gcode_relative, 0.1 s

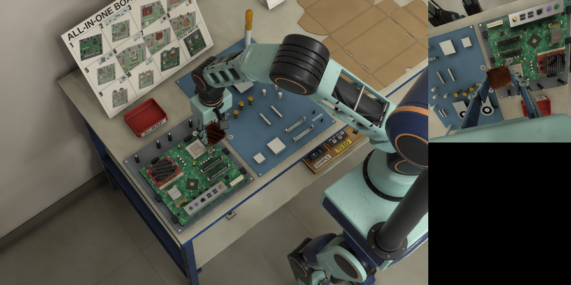R 458 224 99, -1 -1 -100, -1 100 -1, 53. Base. Camera -184 678 1521, 38 -27 -88, -61 -80 -2

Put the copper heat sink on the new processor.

G91 G1 X3.9 Y13.6 Z-4.2 A0.0 B0.0 C0.0 S45.2
